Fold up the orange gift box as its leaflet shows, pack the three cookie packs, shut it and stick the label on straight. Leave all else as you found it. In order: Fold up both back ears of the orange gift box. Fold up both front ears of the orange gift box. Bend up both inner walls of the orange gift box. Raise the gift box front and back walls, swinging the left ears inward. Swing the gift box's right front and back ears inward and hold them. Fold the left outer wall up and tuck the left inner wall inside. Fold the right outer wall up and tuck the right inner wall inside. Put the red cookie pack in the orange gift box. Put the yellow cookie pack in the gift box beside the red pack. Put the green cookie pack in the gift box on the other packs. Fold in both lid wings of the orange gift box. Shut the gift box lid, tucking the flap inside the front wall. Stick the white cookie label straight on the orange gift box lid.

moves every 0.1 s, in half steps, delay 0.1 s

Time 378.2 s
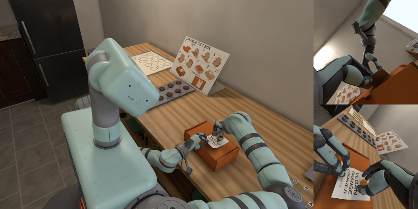C537 R564666401501600501494499600025t513520604i518558605m503559606e572622305 L550665395577546544468588465000t513468604i518460605m504458605e445685403

R496522499
R497524500 L500498500
R498518499500500500500
Rt499501500
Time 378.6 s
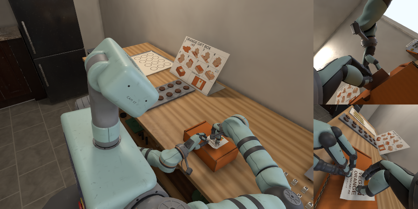C537 R563669401500600502494498600026t513520604i518558605m503559605e572624305 L550665395577546544468588465000t513468604i518460605m504458605e445685403

hold
Rt500503500i500499500m500499500
Rt500507499i500496500m500498500 Lt502491497i499505498m500503498
Rt501511498i500494499m500496499 Lt501497499i500502499m500501499
Lt500501500i500499500m500499500
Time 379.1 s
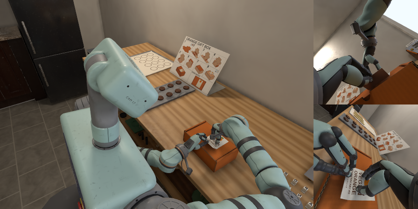C537 R563669401500600502494498600025t513520604i518557605m503558605e572625305 L550665395577546544468588465000t513468604i518460605m504458605e446685403

Rt501510498 Lt500501500i500499500m500499500
Rt500507499i500501500m500500501 L497496500498500499500t500502500i500498500m500498500
Rt500498501i500506501m500503501 Li500497500m500497500
Rm500504501 Lt501505499i500492500m500492500
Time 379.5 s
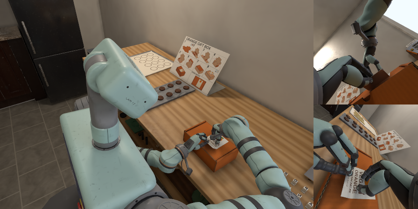C537 R563669401500600501494499600018t513522604i518552604m503555604e572625305 L550665394577546544468588465000t512471605i518459605m503457605e446685403

R499514502t500498501 Lt501508499i500488500m500490500
Rt500498501i500504501m500504501 Lt501508499
R500498500500500500500 Lt501506500i500494501m500496500
hold
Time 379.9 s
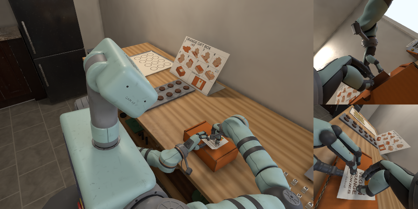C537 R563669401500600501494499600023t513521604i518556605m503557605e572625305 L550665395577546544468588465018t512478604i518449605m503448605e445685402

Rm500502501
Rm500501501 L498498499
Rt500501500 Lt500500501
Lt500499500
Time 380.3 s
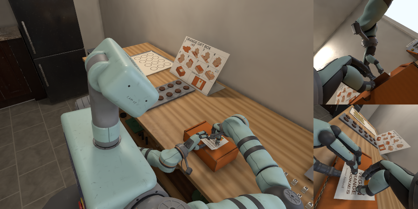C537 R563669401500600501494499600026t513520605i518559606m503559605e572624305 L550665395577546544468588465022t513481604i518446606m503446605e445685402

R498506499i500499500 Lt500498500
R498516499 L501498498
R498518499500500500500m500500501 Lt501498500
Lt501498500
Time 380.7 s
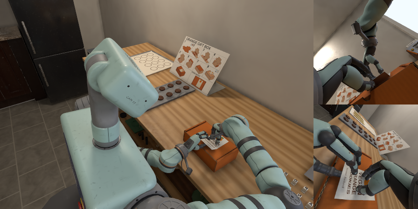C537 R563669401500600502494498600026t513520605i518559606m503559605e572625305 L550665395577546544468588465021t512480604i518446606m503446605e446685402

R500518497t500501500 Lt502498500
hold
Rt501502499 Lt502499500
hold
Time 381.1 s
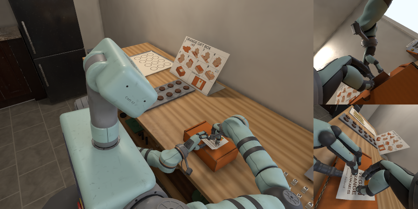C537 R563669401500600502494498600026t512520605i518559606m503559605e572625305 L550665394577546544468588465019t512478604i518446606m503446605e446685402

Ri500499499
Rm501500501 L501498498
Rt501503500
L502498501t500499500
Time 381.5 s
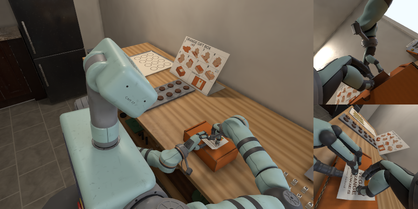C537 R563669401500600502494498600026t512519604i518558605m503559605e572625304 L550665394577546544468588465019t513478604i518446606m503446605e446685402

Ri500501501m501499501 Lt499498500
Lt499497500
Rt501503500 L500498500499500504500t499498500
L500498500492500514500
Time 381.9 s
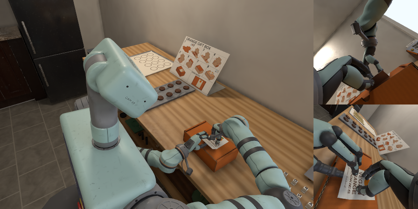C537 R563669401501600502494498600026t513520604i518558605m504559605e572625304 L551665394577546544468588465017t513476604i518446606m503446605e446685402

Rm500499501 L500498500485500522500
L498500499485500526500
L498500499483500528500
Rm500498501 L497498498483500525500
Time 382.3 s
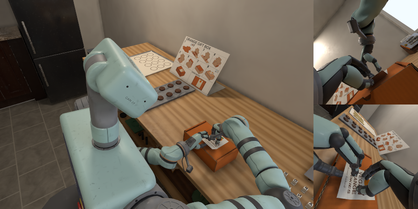C537 R563669401500600502494498600025t513520604i518558605m504559605e572625304 L550666394570560540456579458016t513475604i518446606m503446605e447685398

Rt501503501 L495498496485500522500e515500474
Rt501504501 L492498497489500517500
Rm499498501 L494498498493500512500
L496498499
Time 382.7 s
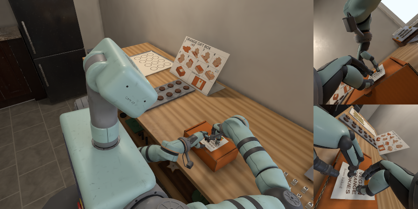C537 R563669401500600502494498600025t513520605i518558606m504559606e572625304 L549666393558574532444566450016t513475604i518446606m503446605e450686392

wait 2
Rt502503499
hold
Rt502503499m500498500
L500498503
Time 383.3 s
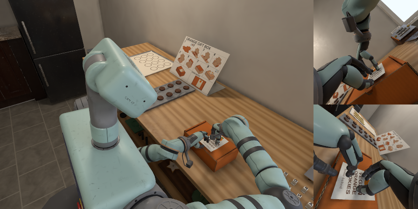C537 R563669401500600502494498600025t512520605i518558606m503558605e572625305 L548666393556576532442564449016t513475604i518446606m503446605e450686390

hold
Rm501499500
Rt503503499
hold
Rt503503499 L493494502t500504500i499496500m500496500
Ri500499500 L473476504499504502500t500510500i499490500m500490500e494500523
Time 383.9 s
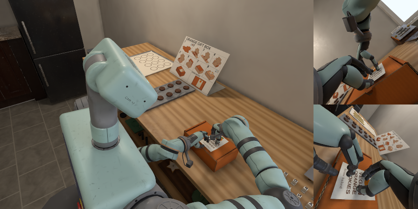C537 R563669401500600502494498600024t513521604i518558605m504558605e572625305 L548666393556576532442564449016t513475604i518446606m503446605e450686391

R498510499m500500501 L458466508499510504500t500515500i500485500m500485500e489498543
R498490496497498500500 L462474519501520508500t500514500i500487500m500487500e481494559
R490474490t499500501 L472484529501528511500t500509500e475488570
R474474482t498498501 L474486530503532512500
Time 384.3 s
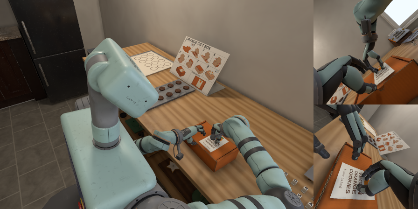C537 R563668401500600502493498600022t515523603i518558605m504558606e572625304 L541661396556579525434561456045t513489604i518432606m503432605e447685399

R465488477m500501500 L472486529503534512500
R472506483 L472486529501534511500
R488520493 L475486531500532513500e474470571
R497528498 L478486531502532514500e477480545
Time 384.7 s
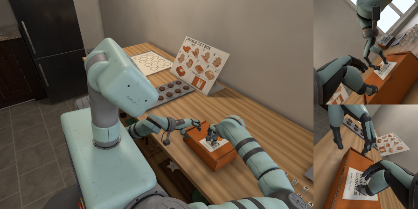C537 R557667397500600502493498600024t513521604i518558605m504558606e573623301 L536659403553584513420555476050t513492604i518430606m503430605e441681415

R501524498 L478488531503534512500e476480537
R500518497 L478486528501534511500e472464557
R500512497i500501500 L478484531500532513500e472448574
R501492498 L481482534500532513500
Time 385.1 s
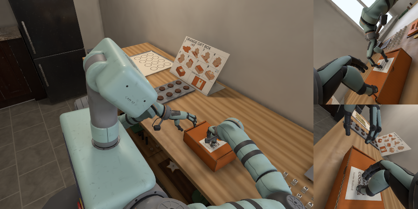C537 R557669397500600502493498600024t513521604i518558605m504558605e573625301 L530656409547588502412547499050t513492604i518430606m503430605e435674427

R497476495t500499500 L481482534501534511500
R478472485 L480478532501534511500
R467486477 L476476530501534511500
R476506481 L476476530501534511500
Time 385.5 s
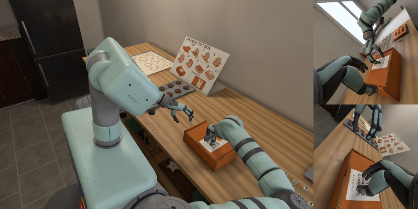C537 R554666396500600502493498600025t513520604i518559605m504559606e574623300 L526652417538592492411539522050t513492604i518430606m503430605e429660442

R489520491 L482478526501528508500
R497526498 L490488515499516504500
R501524498 L498496503
R501516496
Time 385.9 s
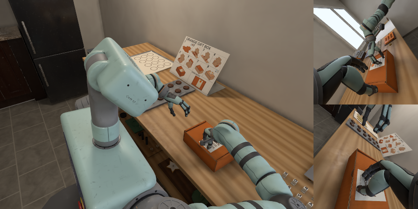C537 R552670394500600502493498600025t513520604i518558605m504558605e573625299 L523649422532594486414535537050t513492604i518430606m503430605e426650449

R501518496t500501500
Ri500499500
hold
Rt500501501m499500501
hold
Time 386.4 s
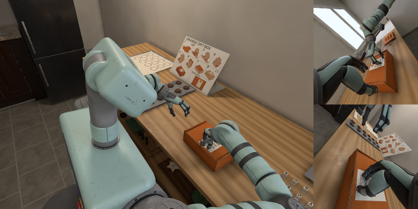C537 R552670394500600502493498600025t513520604i518558605m504558605e573625299 L523649422532594486414535537050t513492604i518430606m503430605e427650449

hold
hold
L502498497
Rt501500500
hold
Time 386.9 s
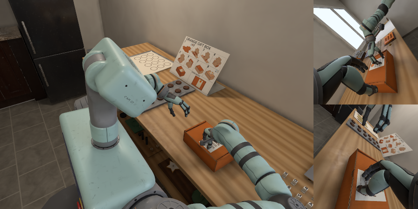C537 R552670394500600501493499600025t512521605i518558605m503558605e573625300 L523649421532594486414535537050t513492604i518430606m503430605e427650449

Rm500501501
hold
R502516497
R503494492
R506460487t502501500i499500500m501501501
R513442467t501500500
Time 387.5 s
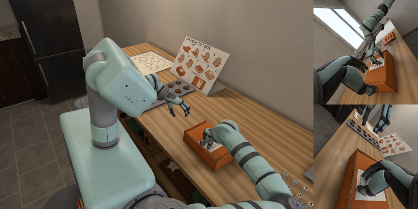C537 R552669394500600501493499600025t513521604i518558605m503559606e573625299 L523649422532594486414535537050t513492604i518430606m503430605e427650449

R522448441t499500500
R526460421t499500500i501500500m500499499
R529466418
R531468420
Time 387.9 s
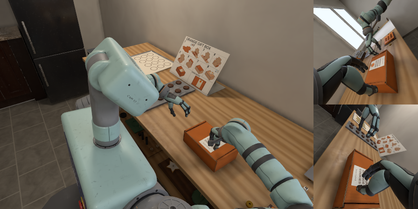C537 R557659383500600502493498600025t513521604i517558605m504559606e576617288 L523649422532594486414535537050t513492604i518430606m503430605e426650449

R532468421
R532468421
R531468420
R520476442
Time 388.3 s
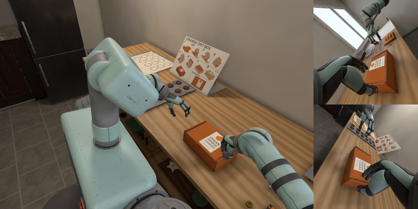C537 R563652366500600502493498600024t513521604i518558605m504558605e575612269 L523649421532594486414535537050t513492604i518430606m503430605e426650449

R509488476
R501496496 L498498499
hold
hold
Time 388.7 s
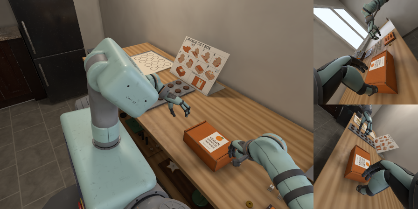C537 R566650358500600502493498600024t513521604i518558605m504558605e573609262 L523649421532594486414535537050t513492604i518430606m503430605e427650449

hold
R495492491t500496500i500504500m500504500 L489492501502510501500
R491488485t500490500i500510500m500510500 L479486507503520502500
R490486484t500488500i500512500m500512500 L477484510503522502500
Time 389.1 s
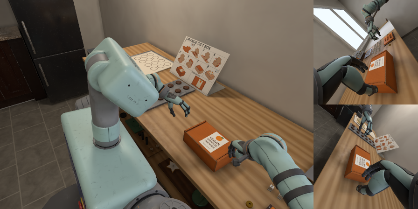C537 R566649358500600501493499600026t513520604i518558605m504559605e573608261 L522649422531594486415534540050t513492604i518430606m503430605e426649450

R490486484 L479484511500522503500e501488508
R490488484 L480486509500522503500
R491488485 L481486508502520504500
R495490491 L486490504502514501500
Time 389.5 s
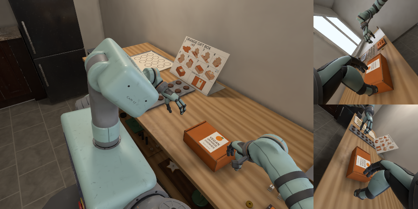C537 R564647355500600502493498600048t513509604i518570605m504570605e572606258 L518646424527595482422532554050t513492604i518430606m503430605e425645452

hold
hold
hold
hold
hold
